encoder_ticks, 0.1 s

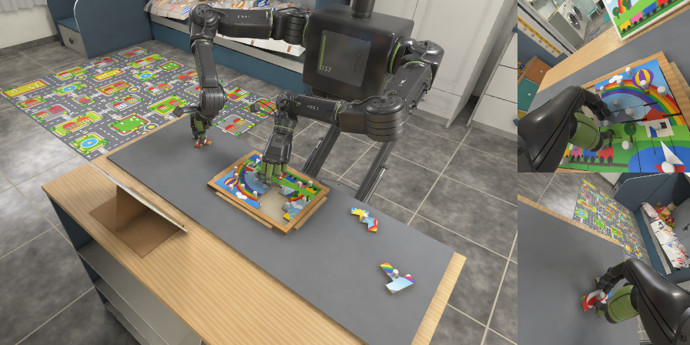R joints 100 42 -125 98 -94 97 -11, 430 -325 34, 1 0 -100, -40 -92 0, 19, tips 15 30 124, 24 64 125, 6 64 125, -10 40 66, -21 39 60. L joints 86 10 -106 107 47 -95 122, 440 -9 42, 3 0 -100, -94 -34 -3, 23, tips 15 -28 125, 24 -65 125, 6 -66 126, -10 -40 66, -21 -39 59. Torso joints 302. Base. Camera 1093 455 732, -60 -47 -65, -63 78 3
3181,2521,631,3167,974,3154,1922,19,15,30,124,24,64,125,6,64,125,-10,40,66,-21,39,60,3023,2157,846,3264,2588,963,3436,23,15,-28,125,24,-65,125,6,-66,126,-10,-40,66,-21,-39,59,302,0,0,2048

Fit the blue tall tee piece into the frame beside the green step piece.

3180,2521,630,3167,973,3153,1922,19,15,30,124,24,64,125,7,64,125,-10,40,66,-21,39,60,3038,2163,859,3276,2604,953,3431,23,15,-27,125,24,-65,125,6,-66,126,-10,-40,66,-21,-39,60,303,0,0,2048
